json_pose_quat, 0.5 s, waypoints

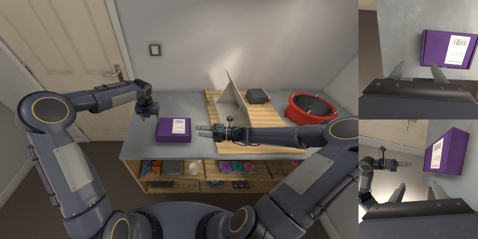R 475 -104 174, 28 93 -23, 19 -29 -94, 70. L 557 156 174, 13 0 -99, -3 -100 0, 70. Base. Head 0 47. Camera 53 -1 719, 68 0 -73, 0 -100 0
{"right": {"position": [0.475, -0.104, 0.174], "rotation": [0.594, -0.785, 0.010, -0.173], "gripper": 0.070}, "left": {"position": [0.557, 0.156, 0.174], "rotation": [0.000, 0.998, -0.016, 0.066], "gripper": 0.070}, "base": [0.000, 0.000, 0.000], "head": [-0.002, 0.822]}

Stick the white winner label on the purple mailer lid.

{"right": {"position": [0.475, -0.105, 0.173], "rotation": [0.597, -0.783, 0.011, -0.175]}, "left": {"position": [0.549, 0.175, 0.181], "rotation": [-0.001, 0.998, -0.016, 0.065]}}
